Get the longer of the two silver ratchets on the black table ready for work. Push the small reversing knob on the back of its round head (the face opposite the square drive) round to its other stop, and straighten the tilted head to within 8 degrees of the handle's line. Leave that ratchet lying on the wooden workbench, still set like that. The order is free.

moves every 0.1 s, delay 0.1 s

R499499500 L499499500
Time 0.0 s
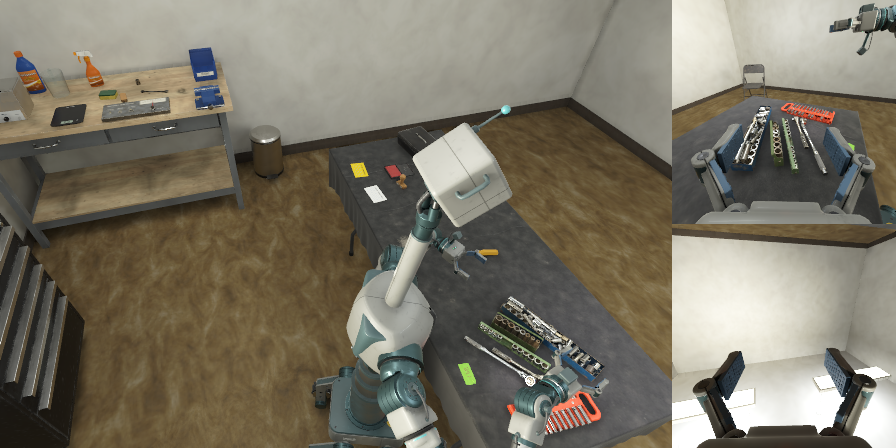C545 R677757381586506551449502586096e594790291 L640796490568507427427507432096e552850512

hold
R499499500e499499500 Le499498498
R499499500e497497500 L499499500e497495495
Re496496501 Le495493492
Re495495501 Le494491491
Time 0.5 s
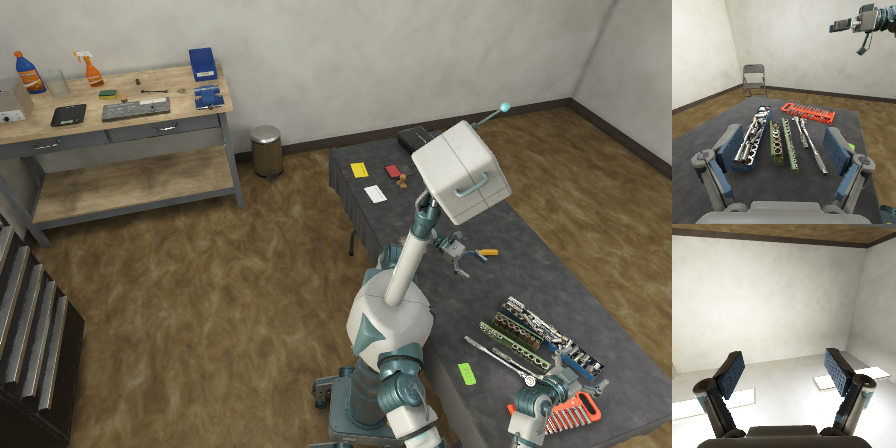C545 R677757381586506551449502586096e592788291 L640796490568507427427507432096e550849510

R499500500e494494501 L499500500e493489490
Re493493501 Le492487488
Re492491501 Le491485488
R498499500e492490501 L499499501e491483488
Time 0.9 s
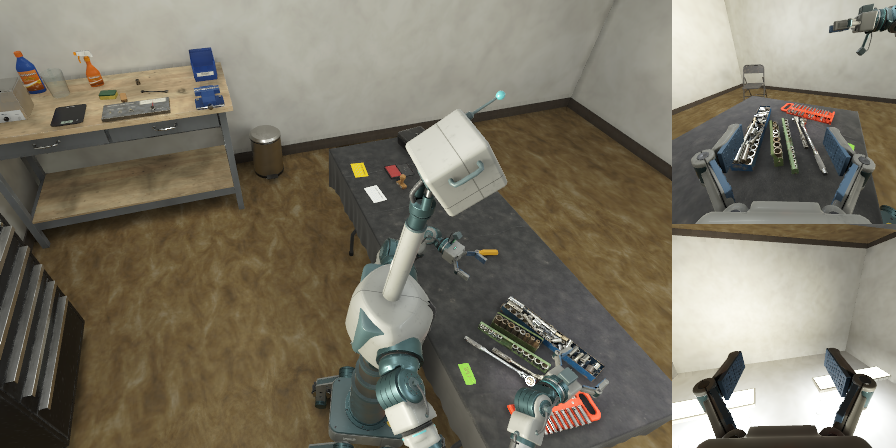C545 R677757381586506551449502586096e590786291 L640796490568507427427507432096e548845506

Re492490501 Le492482488
Re492490502 Le492482488
Re492491502 Le492482489
Re493491502 L499499501e493481490
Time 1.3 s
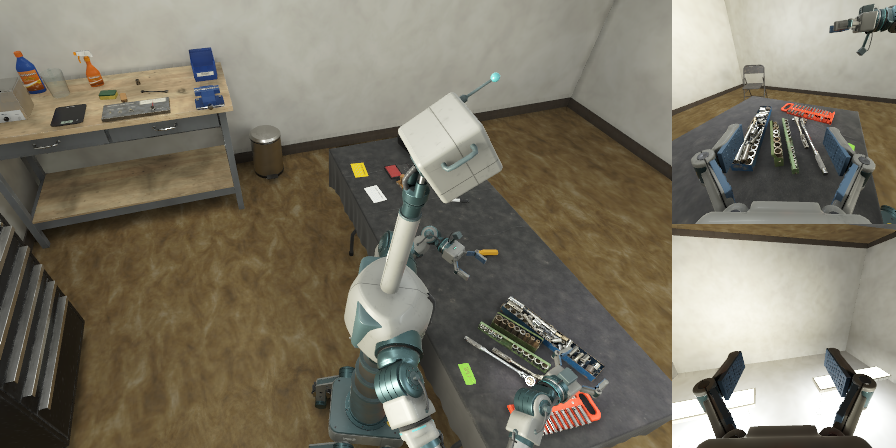C545 R677757381586506551449502586096e586781292 L640796490568507427427507432096e544837501

Re493490502 Le494481491
R499498500e493490502 L499498500e494481491
R499498500e494492503 Le495482492
Re495493503 Le496484493
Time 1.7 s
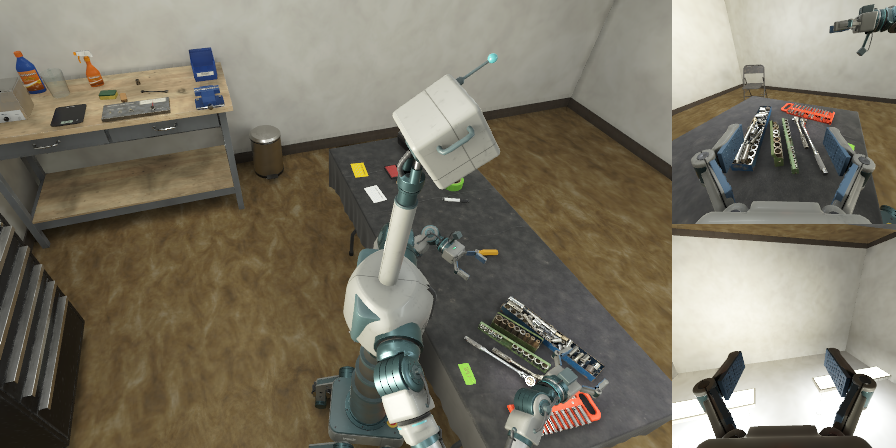C545 R677757380586506551449502586096e583777293 L640796490568507427427507432096e540828496

Re496494502 Le497487495
Re497495501 L499498501e498490497
R498498501 Le499493498
hold
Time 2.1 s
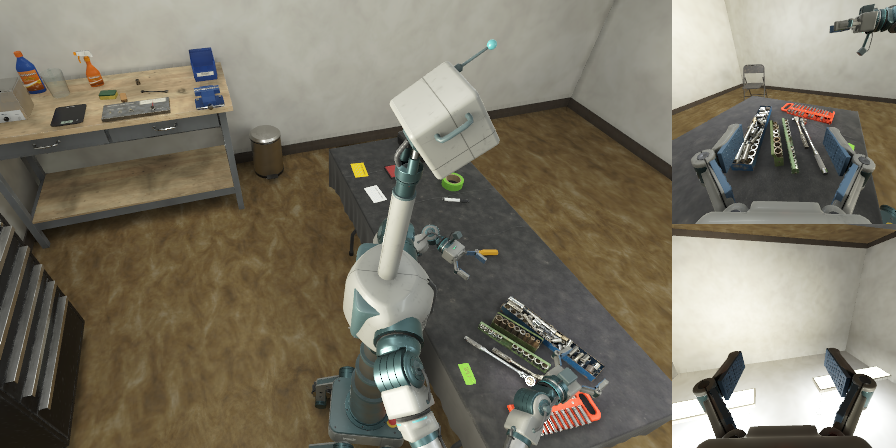C545 R677757381586506551449502586096e580774294 L639796490568507427427507432096e539822493

R499497500
hold
hold
hold
L500498499
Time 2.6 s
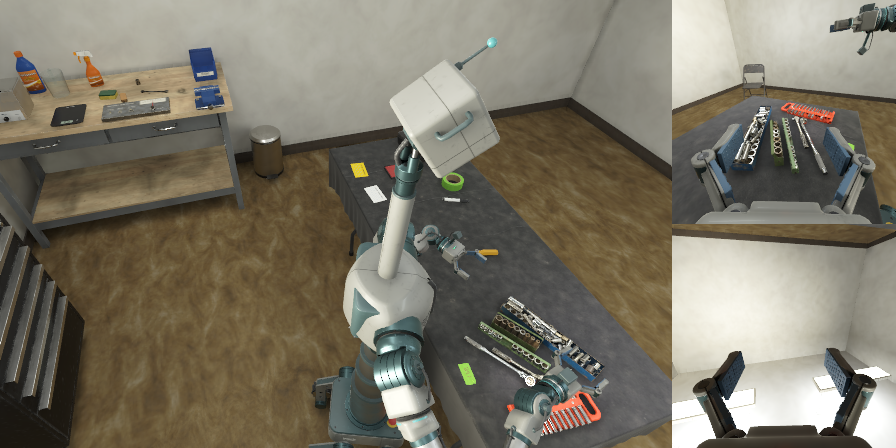C545 R677757380586506551449502586096e580773294 L639796490568507427427507432096e539822493

L503500496500501502500
L507504490500502505500
L512509483501502508500e507499507
L515513476503502511500e510498511
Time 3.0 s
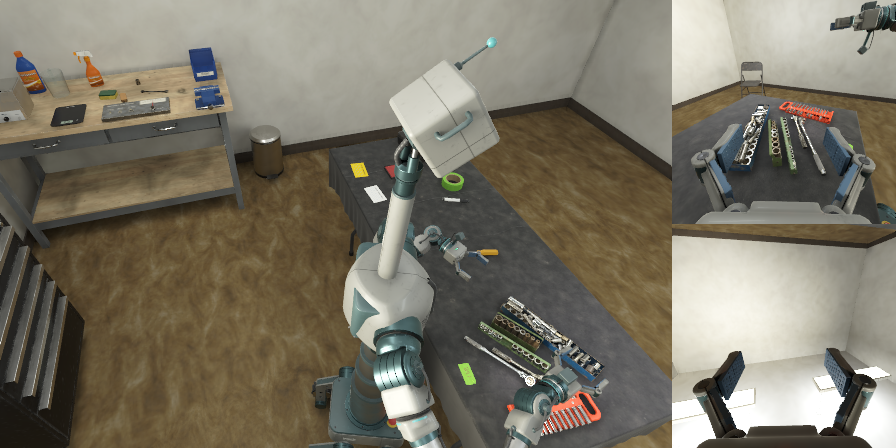C545 R677757380586506551449502586096e580773294 L641797488566510426425504434096e540822494

L517516470505503514500e514499513
L518519465506502516500e517499516
L516523462508501517500e518498518
L513525461510500517500e519497519
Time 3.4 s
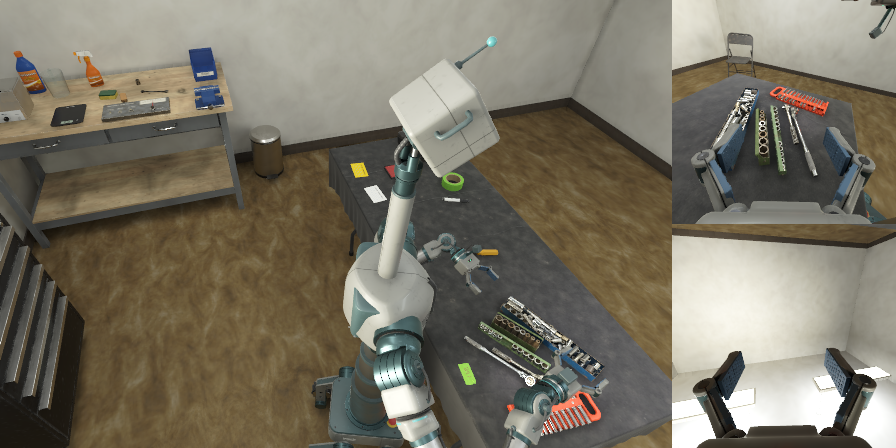C545 R677757380586506551449502586096e580773294 L649804475560527425423493437096e545821499

L510527462511498516500e519496519
L506528465512496513500e519495519
L502527468513496510500e518494519
L498526472513495507500e518493519
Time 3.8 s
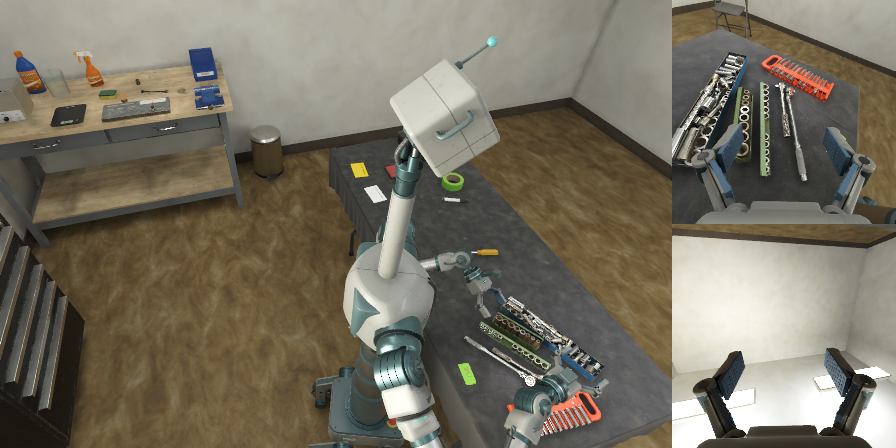C545 R677757380586506551449502586096e580773294 L654817458552552432427486433096e554820507

L496524477512495505500e516492518
L494521482510495503500e514493516
L493518486508496501500e512493515
R499499501 L492515489507497500500e510494513
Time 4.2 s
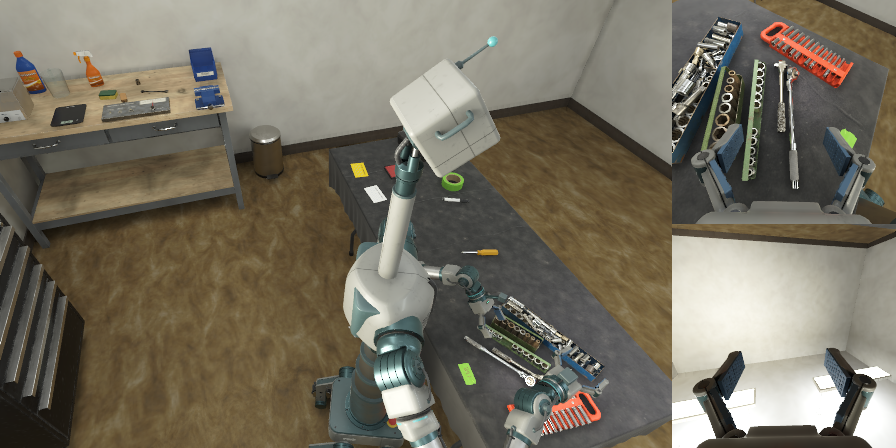C545 R677757380586506551449502586096e580773294 L653828447552567447433493426096e560817515

L493510492505497499500e508494510
L494506495503498499500e505496507
L496503498e504498504
hold
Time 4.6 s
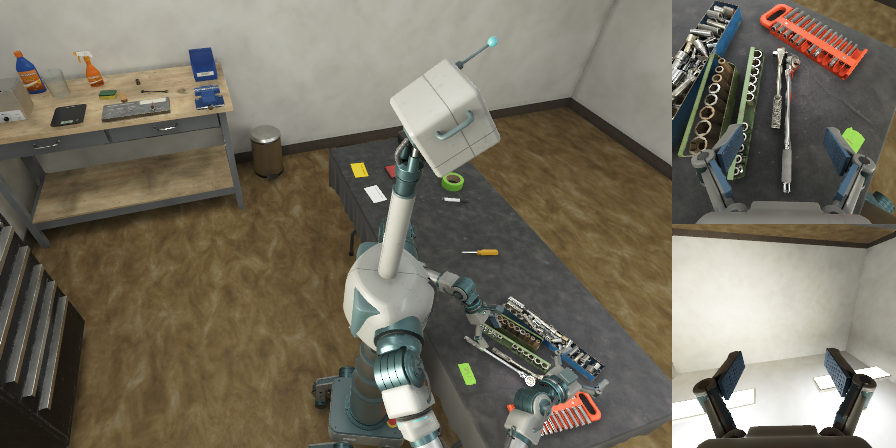C545 R677757380586506551449502586096e580773294 L650834443554571455436500423096e563814520

hold
hold
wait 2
L498498501
hold
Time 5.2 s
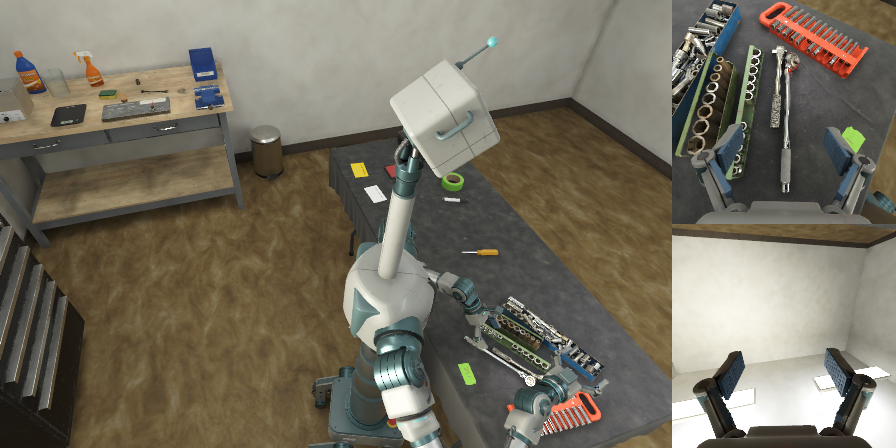C545 R677757380586506551449502586096e580773294 L650834443554571455436500423096e564814520

L499498501
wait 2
L499502500500500500460
L498507500500500500460
R499501502503502503500 L497510500500500500460
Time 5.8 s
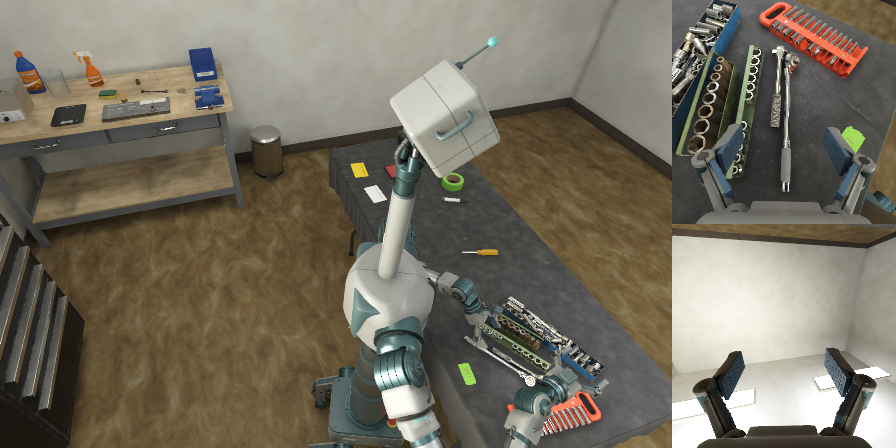C545 R677757380586506551449502586096e580773294 L650835443554571455436500423092e563814520

R499504503506503507500 L497512500500500499460
R499506504508504511500 L497516500500500499460
R500507505509506513500 L496521500500500500476
R500507506510507513500 L496524499
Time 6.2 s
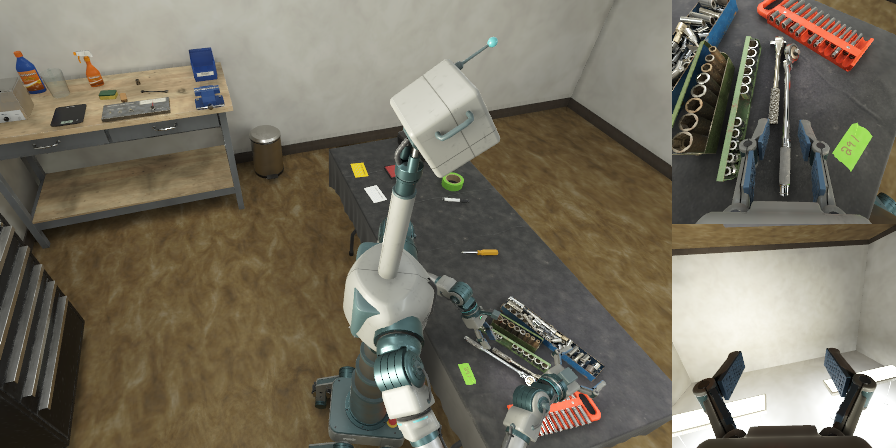C545 R677759381587511548453490588096e581775295 L649841442555571455436500423029e560815520

R500508505511506513500 L495524499
R500508505511506514500 L495516497
R500508505510506514496 L495507494
R500508505510506513500 L497502494
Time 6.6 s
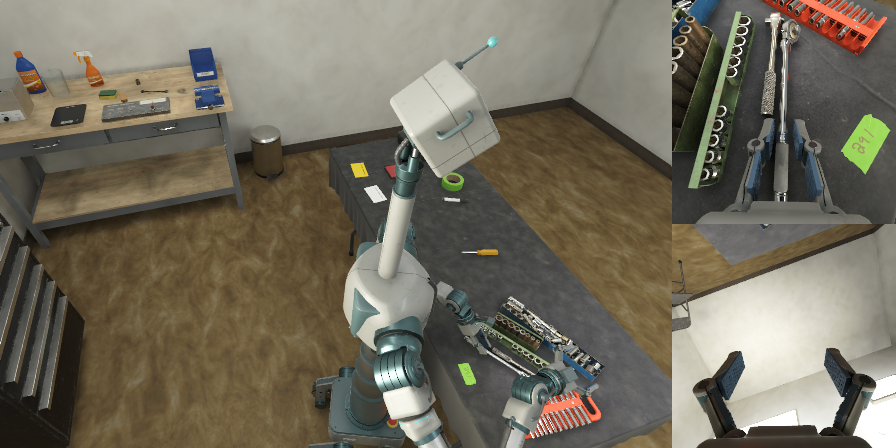C545 R678764383588522542466467588096e585779300 L648851441555571455436500423024e557816518

R499509505510507513493 L500501493
R499509505510507514500 L509499489
R500508505510506514497 L518498485500501500496
R501508505511506514500e509508514 L523498482
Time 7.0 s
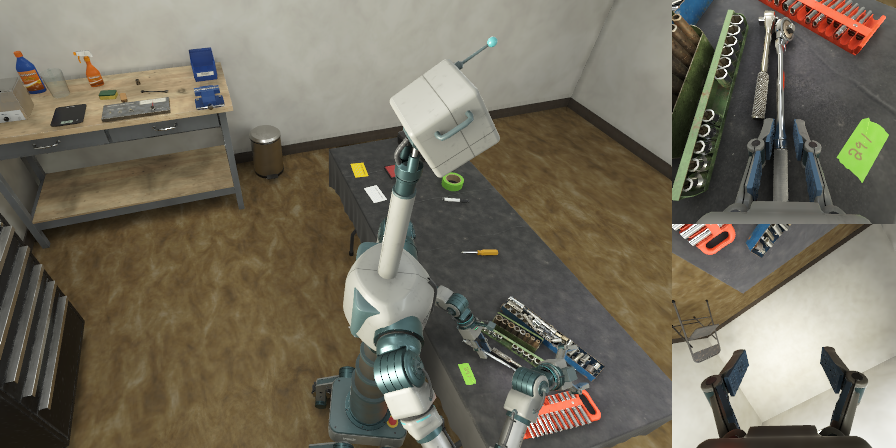C545 R678768385586534538483448584088e590782305 L649852438555571455436500423024e558817514

R500509505511506514496e508509514 L522499482500500500493
R499509506510506513500 L517499486
R499508505510506513497 L512498491500500500483
R499508505510506514500 L506498496
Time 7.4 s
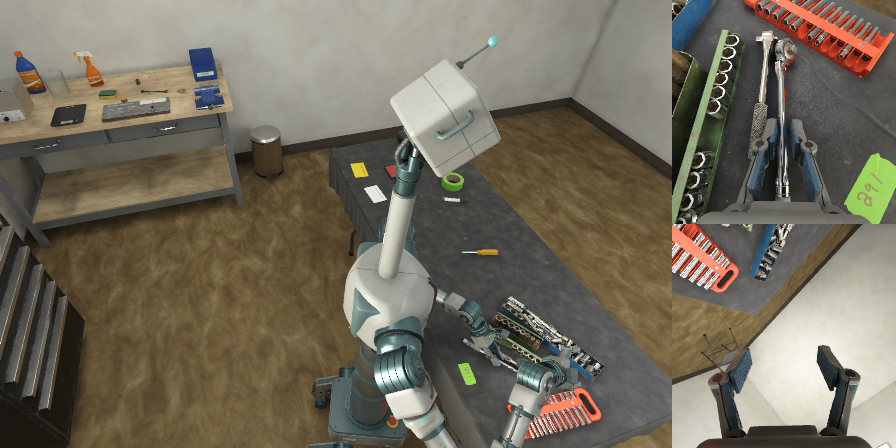C545 R679773388581546538503433574081e593786310 L658852430554571455436500423017e567819506

R500507506509506513500
R500503504506504507500
R499500501502501502500
hold
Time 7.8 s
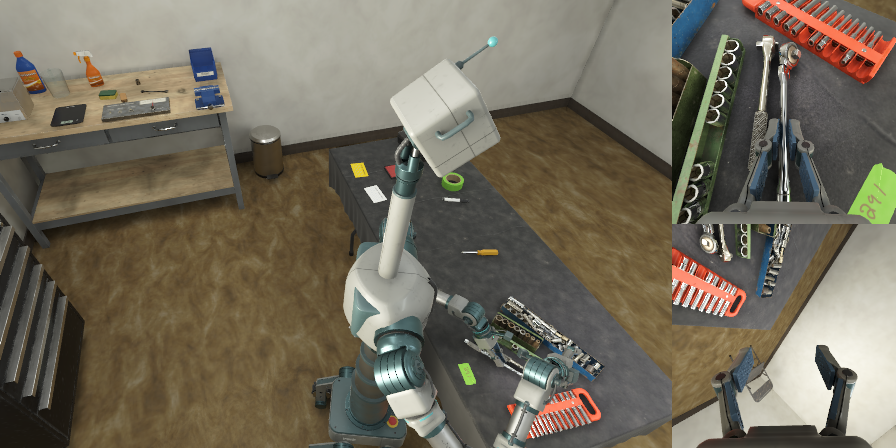C545 R679776389575554538521426564077e596787314 L660852429554571455436500423011e569819505

hold
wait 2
R498497501
hold
hold
